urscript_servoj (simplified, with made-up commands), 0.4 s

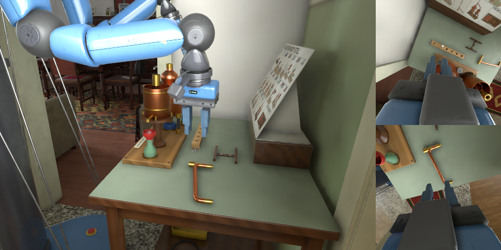R joints 8 14 84 10 -96 -76, 531 -241 953, 5 16 -99, 94 -35 -1, 32. L joints 0 5 120 0 -100 0, 526 213 1100, 42 0 -91, 0 -100 0, 17. Torso joints 844. Base. Camera 473 -802 1176, 6 93 -35, 100 -6 2
right: servoj([0.1391, 0.2443, 1.4697, 0.1674, -1.6825, -1.3292])
right: rq_move(169)
left: servoj([-0.0058, 0.0928, 2.0909, -0.0003, -1.7476, 0.0042])
left: rq_move(208)
set_torso([0.844])
set_base([0.000, 0.000, 0.0000])

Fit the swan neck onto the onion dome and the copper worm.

right: servoj([0.1008, 0.3152, 1.0897, 0.0466, -1.4021, -1.5632])
set_base([0.000, 0.000, -0.0003])
